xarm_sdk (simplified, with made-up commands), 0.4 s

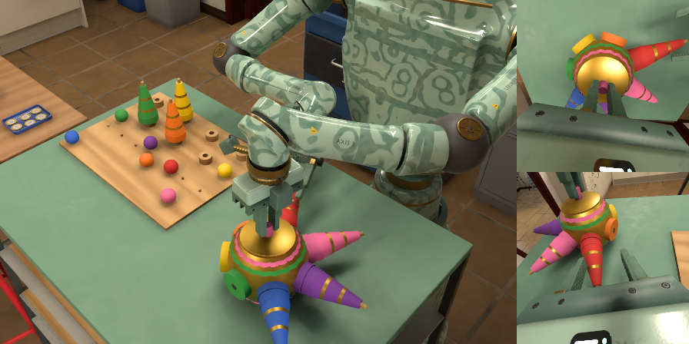R 439 -61 958, 83 28 -48, 34 -94 4, 62. L 574 23 1014, 1 -1 -100, -98 18 -2, 16. Base. Camera 1050 468 1700, -54 -53 -65, -69 72 -2
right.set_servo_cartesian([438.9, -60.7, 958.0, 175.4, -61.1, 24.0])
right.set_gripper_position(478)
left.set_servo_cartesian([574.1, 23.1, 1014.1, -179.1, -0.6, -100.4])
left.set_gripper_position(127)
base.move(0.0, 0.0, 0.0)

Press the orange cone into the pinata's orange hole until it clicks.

right.set_servo_cartesian([445.8, -151.4, 979.8, 167.0, -35.8, 27.7])
left.set_servo_cartesian([573.4, 23.9, 1015.5, -179.3, -0.6, -112.9])
left.set_gripper_position(0)
